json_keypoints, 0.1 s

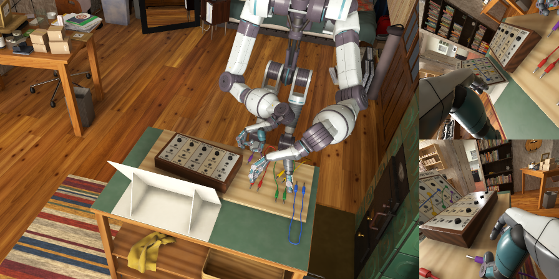R 621 -23 844, 68 2 -74, 3 -100 0, 18, tips 25 32 133, 26 85 135, 9 54 93. L 931 153 1006, 50 1 -86, -2 100 0, 119, tips 21 14 152, 30 -130 154, 6 -130 154. Base. Camera 1919 257 2044, -71 -26 -66, -38 92 4
{"right": {"points": [539.8, -25.0, 932.6, 620.4, -4.2, 844.2, 621.5, -41.9, 844.4], "thumb": [24.6, 31.6, 132.7], "index": [25.8, 85.1, 134.7], "middle": [8.7, 54.4, 92.7]}, "left": {"points": [870.2, 151.3, 1109.2, 929.3, 222.0, 1005.6, 932.2, 83.0, 1005.6], "thumb": [21.4, 13.6, 151.9], "index": [29.9, -129.6, 153.6], "middle": [5.8, -130.2, 154.5]}, "base": [0.0, 0.0, 0.000]}

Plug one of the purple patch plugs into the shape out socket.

{"right": {"points": [546.6, -25.0, 941.4, 628.6, -1.8, 853.0, 626.7, -54.3, 853.0], "thumb": [22.1, 20.1, 139.3], "index": [23.7, 94.9, 140.1], "middle": [8.7, 54.6, 93.0]}, "left": {"points": [870.2, 151.8, 1109.1, 929.3, 222.5, 1005.4, 932.2, 83.5, 1005.5], "thumb": [21.4, 13.5, 151.9], "middle": [5.8, -130.1, 154.5]}, "base": [0.0, 0.1, 0.000]}
